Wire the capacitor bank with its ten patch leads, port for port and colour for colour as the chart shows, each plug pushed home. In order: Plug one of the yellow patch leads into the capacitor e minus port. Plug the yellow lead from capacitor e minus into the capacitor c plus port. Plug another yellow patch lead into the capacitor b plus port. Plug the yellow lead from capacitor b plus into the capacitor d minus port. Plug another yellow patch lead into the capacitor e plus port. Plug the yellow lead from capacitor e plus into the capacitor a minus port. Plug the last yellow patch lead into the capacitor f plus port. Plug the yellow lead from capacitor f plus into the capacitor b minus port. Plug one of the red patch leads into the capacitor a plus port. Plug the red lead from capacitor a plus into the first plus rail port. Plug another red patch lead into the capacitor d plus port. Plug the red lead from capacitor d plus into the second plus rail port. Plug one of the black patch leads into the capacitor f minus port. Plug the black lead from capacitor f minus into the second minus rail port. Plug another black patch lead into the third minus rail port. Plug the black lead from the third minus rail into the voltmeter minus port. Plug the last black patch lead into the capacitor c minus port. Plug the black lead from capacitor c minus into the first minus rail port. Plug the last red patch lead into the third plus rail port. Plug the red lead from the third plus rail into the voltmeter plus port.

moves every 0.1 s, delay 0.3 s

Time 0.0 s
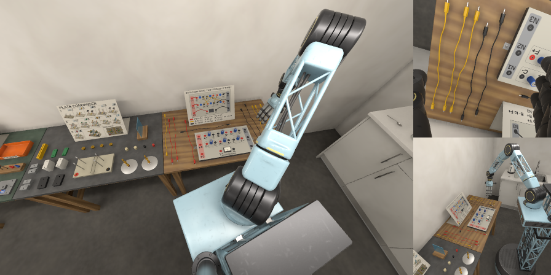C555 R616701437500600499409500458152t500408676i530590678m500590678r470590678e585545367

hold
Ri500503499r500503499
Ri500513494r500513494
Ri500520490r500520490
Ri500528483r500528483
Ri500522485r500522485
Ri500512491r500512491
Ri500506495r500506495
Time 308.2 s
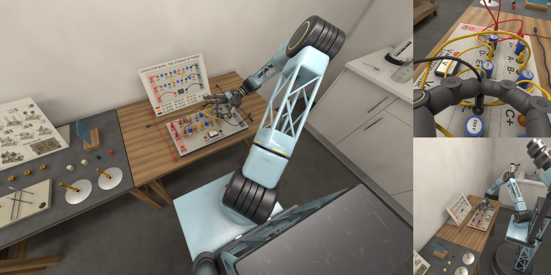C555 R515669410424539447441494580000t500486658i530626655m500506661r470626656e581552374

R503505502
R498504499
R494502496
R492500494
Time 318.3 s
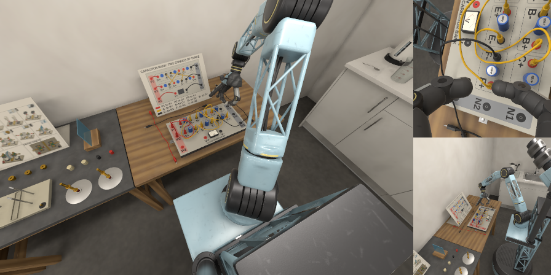C555 R530655420483586451444533576024t500475658i530625657m500523660r470625657e548525362

R504462500506497498500
R507467501507499503500
R517480502509500506500
R528494502512500508500
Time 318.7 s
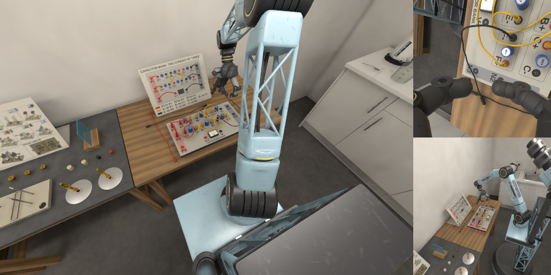C555 R532642421513589455447544572024t500475658i530625657m500523660r470625657e536518355

R541508503516500509500
R552518504520500509500
R557529505522500506500
R557540506521500502500
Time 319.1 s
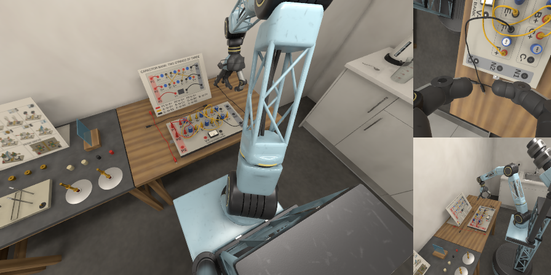C555 R541633422505595470443527577024t500475658i530625657m500523660r470625657e541509340

R549550506518501498500
R541557505515502495500
R529556504511502494500
R517551502508501495500
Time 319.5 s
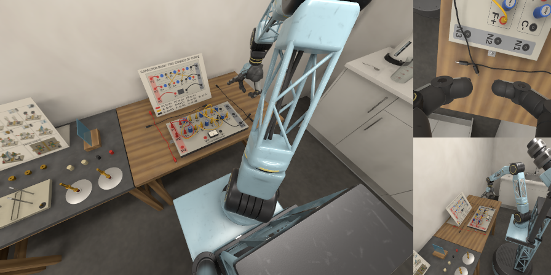C555 R563647425498600498442500581024t500476658i530625657m500523660r470625657e550508336

R508539501505500496500
R502528499503500497500
R500515499
hold
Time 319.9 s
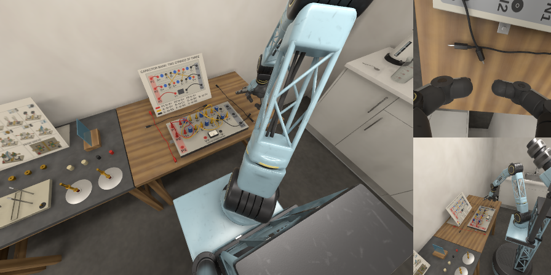C555 R574669427505599512444493582024t500476658i530625657m500523660r470625657e554514345

hold
hold
R496506498500503500500m500499500
R493513494499505500500
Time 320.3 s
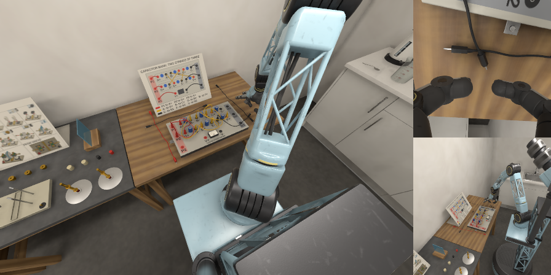C555 R575674427507599513443493582024t500476658i530625657m500523660r470625657e553515347

R488523490499508501500
R487529488499510501500
R490531490500508501500
R494527496
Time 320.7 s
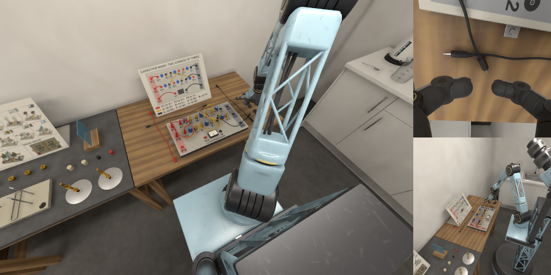C555 R573678425507599512448493585023t500475658i530625657m500522660r470625657e551517350

R499520498500501500500
R500514500t500500501
hold
Rt500497506
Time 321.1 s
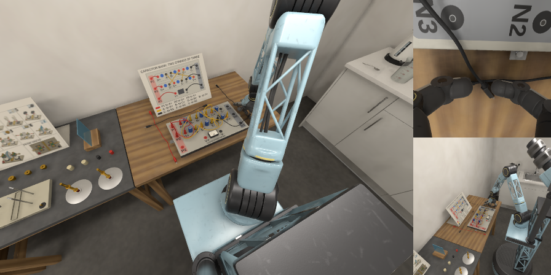C555 R569689422507599512456493589023t500476657i530625657m500522660r470625657e550521356

R498510502t500496507
Rt500495508
Rt500494509
R499510502t500494510
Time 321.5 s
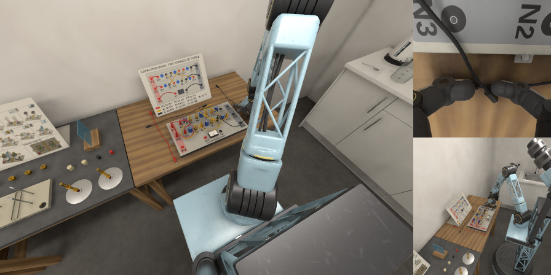C555 R570690422508599511456494590020t500479653i530625657m500522660r470625657e548522358

R499508502
R499503502t500493510
R498501501t500492510
R497504498
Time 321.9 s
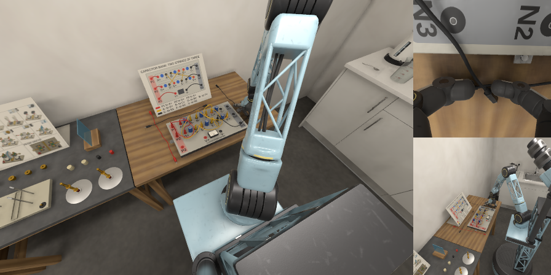C555 R570689422509599511456494590020t500479654i530625657m500522660r470625657e548521358

R496508495t500493507
R497513496
R500514499t500493504
Rt500498500
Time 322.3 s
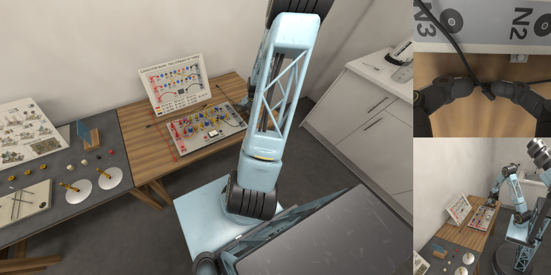C555 R569688422508599511456494590021t500477659i530625657m500522660r470625657e548520356

hold
Rt500498501
hold
R501503502
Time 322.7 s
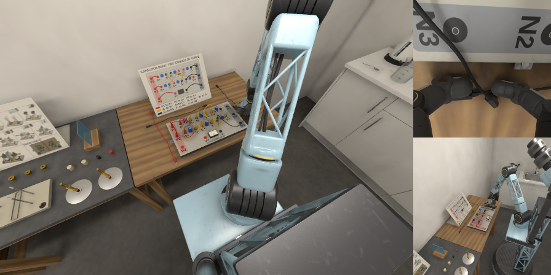C555 R568691421508599511456494590023t500476659i530625657m500522660r470625657e548521358

R502499502
R504498502
R505503501
R504506500t500499501
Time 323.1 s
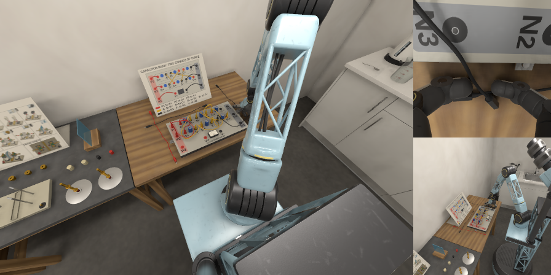C555 R568691420508599510456494590023t500475658i530625657m500522660r470625657e549522358

R502506501
Rt500498502
Rt500498503
hold
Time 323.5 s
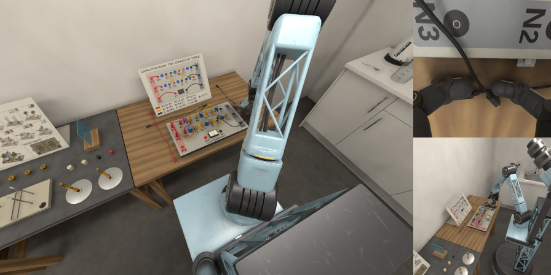C555 R570691421507599511456494590022t500476657i530625657m500522660r470625657e550522358

hold
R500498501
R501494501t500498504
R501494500t500498503
R500496500t500501500
Rt500502498
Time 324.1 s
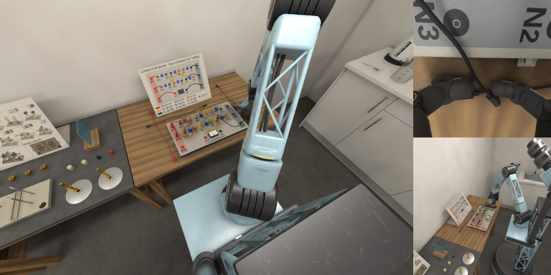C555 R570691421508599511456494590023t500476658i530625657m500522660r470625657e550522357

hold
Rt500503498m500498500
Rt500505499m500495500
Rm500495500
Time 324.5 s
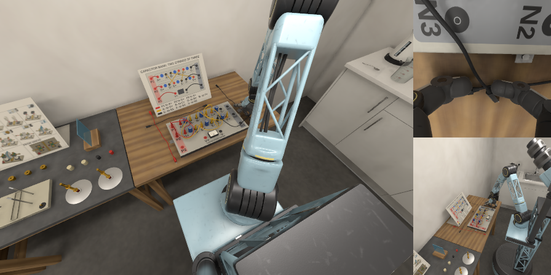C555 R570689421507599511456493589024t500475660i530625657m500522660r470625657e550521356

Rt500504500m500495500
Rt500504500m500495500
Rm500495500
Rt500504500m500495500
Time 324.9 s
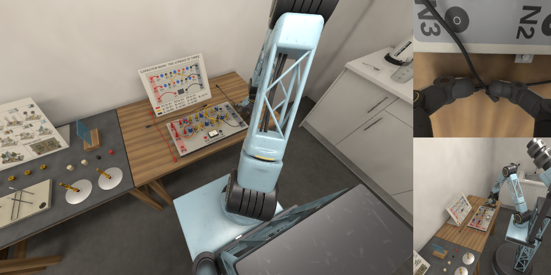C555 R570689421507599511456493589016t500479658i530625657m500518660r470625657e550521356

Rt500504499m500495499
Rt500505499m500500499
Rt500505499m500501500
hold
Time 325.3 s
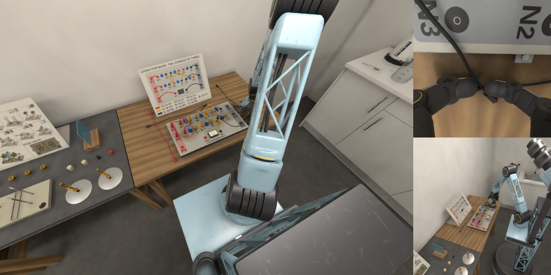C555 R570689421507599511456493589007t500482659i530625657m500513660r470625657e550521356

Rt500505500
hold
Rt500505500
Rt500505499
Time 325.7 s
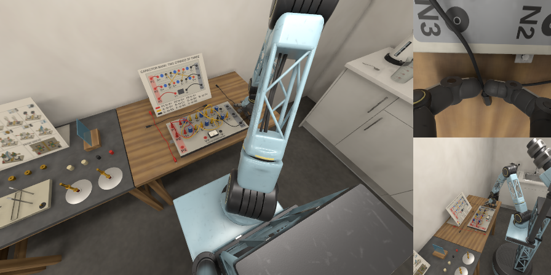C555 R570689421507599511456493589003t500487658i530625657m500513660r470625657e550521356

Rt500505499
Rt500502497i500499501m500495497
Rt500508494i500496503m500485492r500497503
Rt500513490i500493506m500477485r500493506
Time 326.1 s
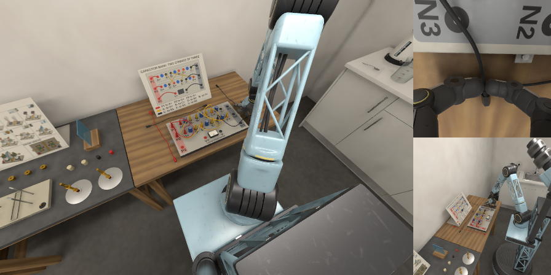C555 R570689421507599511456493589000t500490659i530625657m500514661r470625657e550521356

Rt500515489i500493506m500476484r500492506
R500499500t500514491i500492506m500478486r500492506
R500494500t500513491i500492506m500479487r500492506
R500486500i500492506r500492505
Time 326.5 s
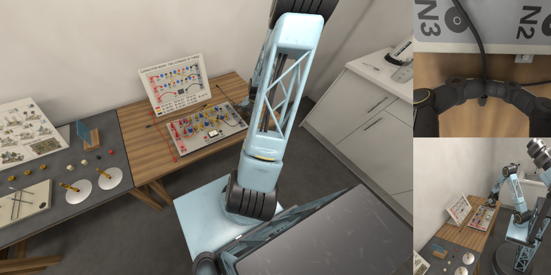C555 R570689421507599511456493589000t500492657i530621660m500510659r470622659e550521356

R498475499t500510493i500492505m500482490r500492505
R497468499t500507495i500492505m500487493r500492505
R497471498t500507496i500493504m500488494r500492505
R499478499t500508495i500493504m500486493r500492505
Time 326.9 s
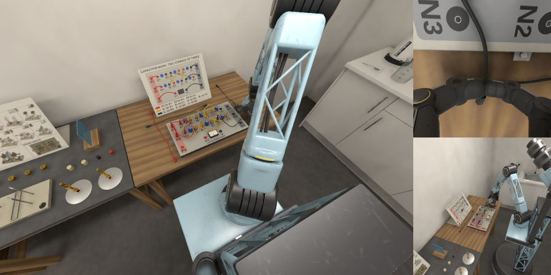C556 R570687421507599511456493589000t500493657i530612667m500510658r470612667e550519354

R500489500t500510494i500494503m500484491r500492504
R500496500i500495502
Rt500511493i500496502m500483490
Ri500496502r500497501
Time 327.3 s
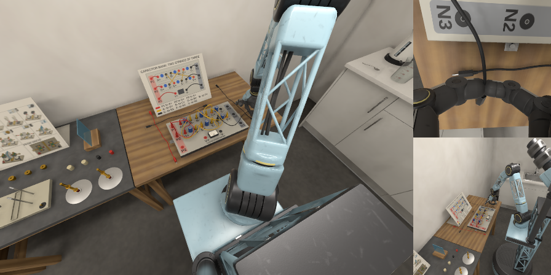C555 R569675420507599512456493589000t500492657i530603673m500510659r470602673e548513345

Ri500496501m500482489
Ri500509495r500508496
Ri500515492r500515492
Ri500515492r500515492
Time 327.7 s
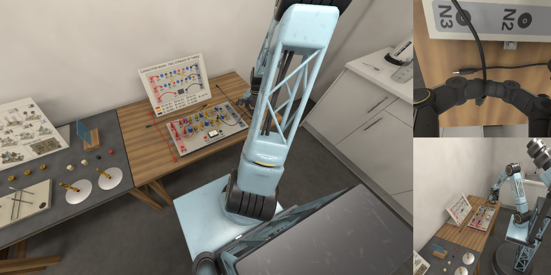C555 R569674420507599511456493589000t500493657i530597675m500510659r470596676e548513345

Ri500514491r500514491
Ri500514490r500514490
Ri500513490r500513489
Ri500510492r500511491
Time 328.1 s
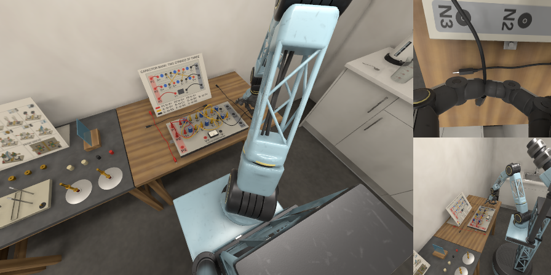C555 R569674420507599511456493589000t500493657i530609669m500510659r470608670e548513345

hold
hold
hold
R500492500498500504500
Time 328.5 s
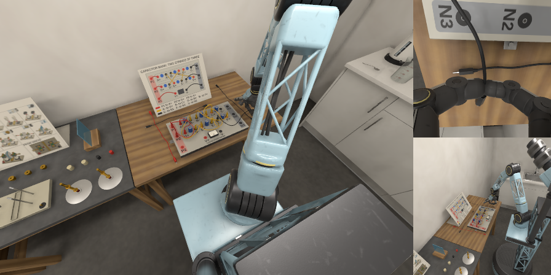C555 R569674420507599511456493589000t500493657i530623658m500510659r470623658e548513345

R500482500496499508500
R499468500492499514500e523496485
R493458502490499520500e525499488
R482452507488498525500e526503495
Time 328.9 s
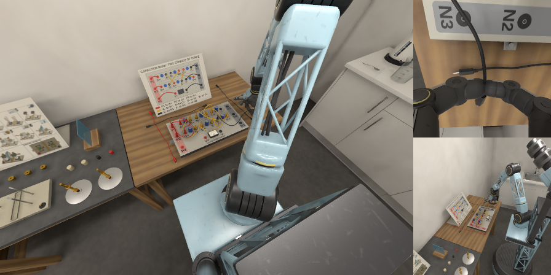C556 R569672420504599510456493589000t500493657i530626656m500510659r470627655e551512342

R474451512487498528500
R465462517486498529500
R459478519487498529500
R461500518488498528500e524536542
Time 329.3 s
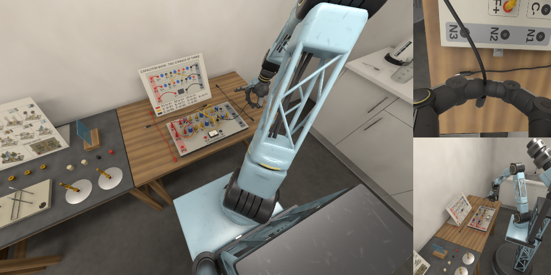C555 R563655422476597496455493589000t500493657i530626656m500510659r470627655e560512340

R468518514489497526500e517543549
R474530511490498525500e511548552
R483536507491498523500e514550548
R490538503492498521500e522552541
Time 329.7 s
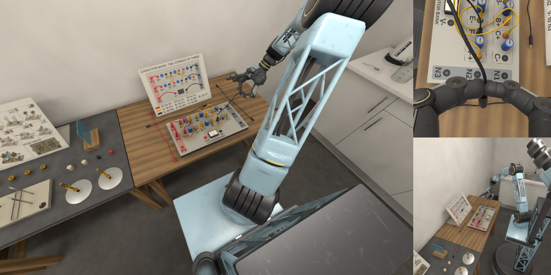C555 R549647428446582481456491589000t500492657i530626655m500510659r470627655e567521350

R495535501494499517500
R498528500495500513500
R499516499497500508500
R500507499
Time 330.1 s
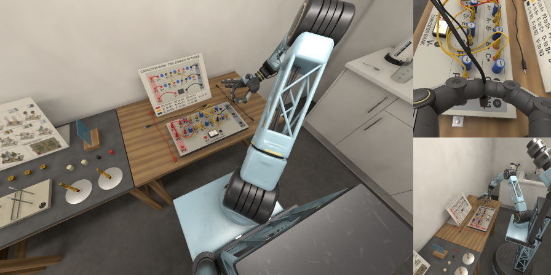C555 R541660431425558469455489589000t500492657i530626655m500510659r470627655e574541369

hold
hold
hold
hold
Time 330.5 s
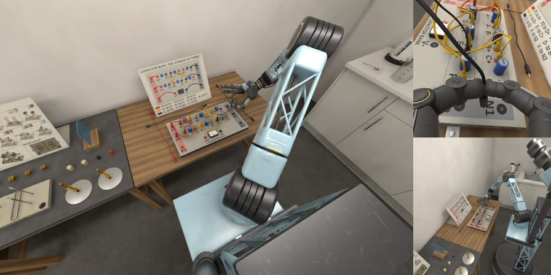C556 R540668430418547466456487589000t500492657i530626655m500510659r470627655e580552375

R502499493498500499500
R505498486495500498500
R507499481493500497500
R507501480493500496500
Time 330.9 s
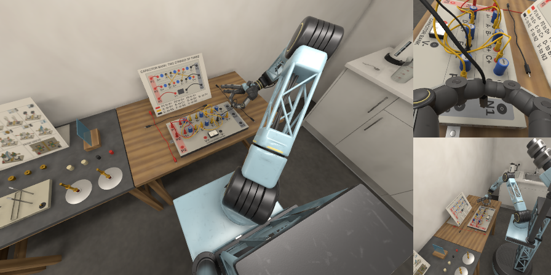C555 R540668431418547466456487589000t500492657i530626655m500510659r470627655e580552375

R504506486495499497500
R500509494
R498507499
hold
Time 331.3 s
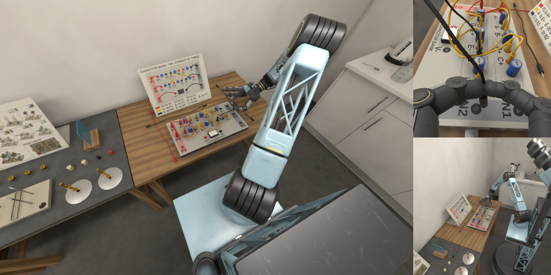C555 R542667424420547463456496590000t500492657i530626655m500510659r470627655e579549373

hold
hold
hold
R500500500
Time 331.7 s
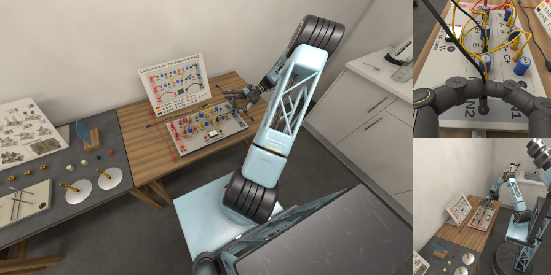C555 R542670422421547461455499589000t500492657i530626655m500510659r470627655e579550374

R499503500
R498506500
R498507500
R498506500
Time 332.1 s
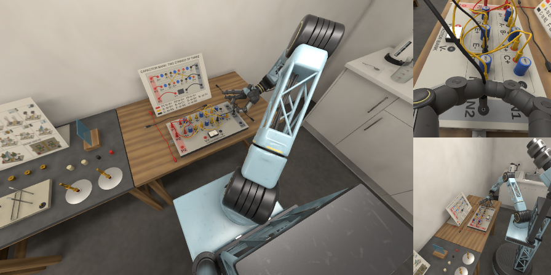C555 R542670422421547461455498589000t500492657i530626655m500510659r470627655e579551374

R498507499
R499507499
R502506501501500500500
R505505503502501500500
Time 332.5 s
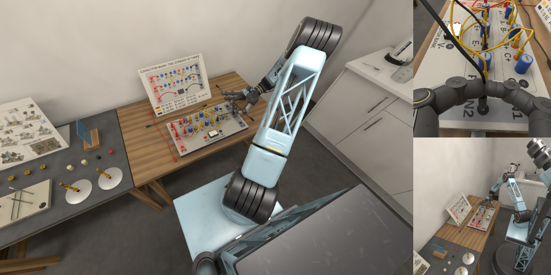C555 R541673422421547461455498589000t500492657i530626655m500510659r470627655e579552375

R506505504503501500500
R505506504503500500500
R504507504502500500500
R504507503502500500500
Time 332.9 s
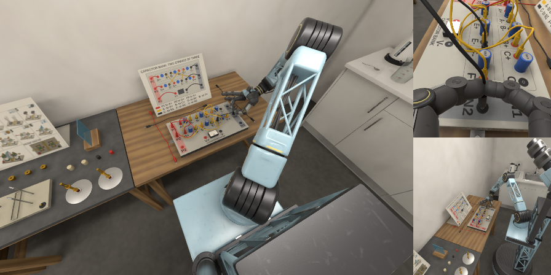C555 R542674423421548463456497590000t500492657i530626655m500510659r470627655e580552375

R504510502
R503513502
R500511500
R498509499
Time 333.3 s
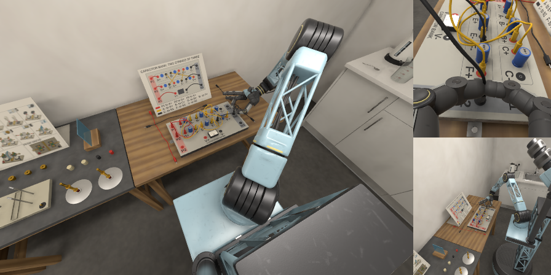C555 R544675425421549464455493589000t500493657i530626655m500510659r470627655e581554376

R499509498
R501509499
R501509501
R500509503
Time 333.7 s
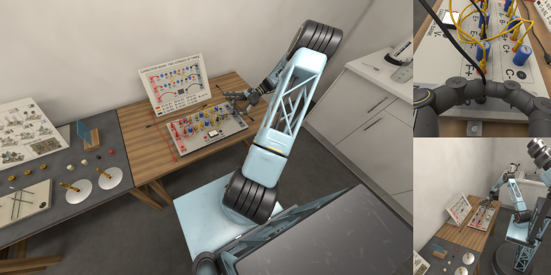C555 R544676425421549464455493589000t500493656i530626655m500510658r470627655e581554376

R500509502
R500509500
hold
hold
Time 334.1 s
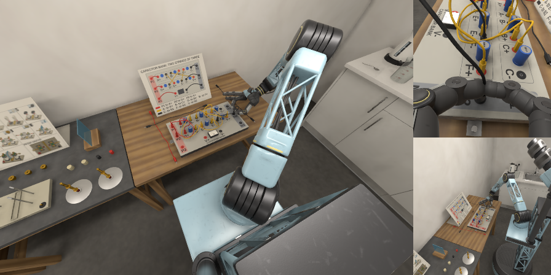C555 R544676425421550464455493589000t500492656i530626655m500510658r470627655e581554376

R501506501t500493502i500499501m500502503r500498502
R502504501t500488502m500506503
R502502501t500483502m500512503
R502499500t500481501i500499501m500515501
R502495500t500487500m500513500
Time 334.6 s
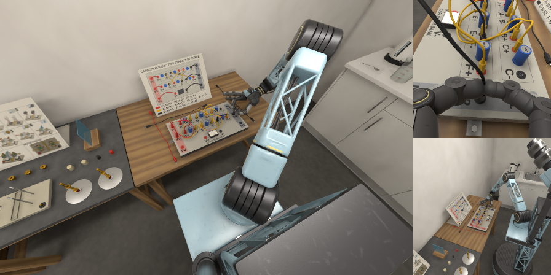C555 R544676425421550464455493589000t500490657i530626656m500511659r470626656e581554376

R503495501t500493499m500507499
R507492503m500502499
R513489506
R519483508501501499500t500500501
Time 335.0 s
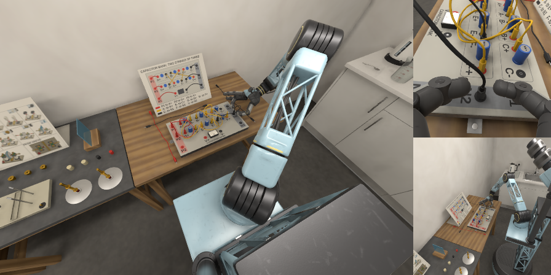C555 R545675425421549464455493589031t500472658i530625657m500526661r470625657e582554375

R520478509502502497500
R513468507504504492500e498470477
R506461504506507487500e498455463
R504458500506509484500e497449454
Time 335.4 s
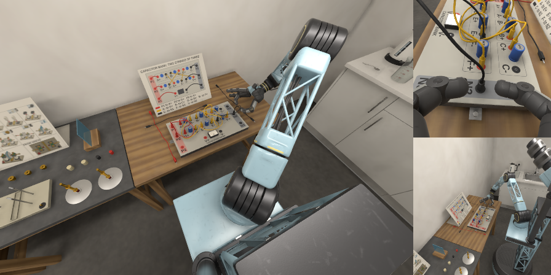C556 R552668428421551466457493590033t500471658i530625657m500527660r470625657e583551372

R506460499506510483500e495451452
R507463499506510483500e489454453
R512467497506512482500
R518474495506516480500
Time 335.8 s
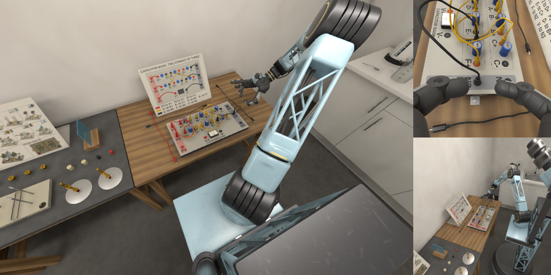C555 R555654429429567478465494593033t500471658i530625657m500527660r470625657e582537361

R525491493504519479500
R530510491503520479500
R531530491501520478500
R526544492500519477500
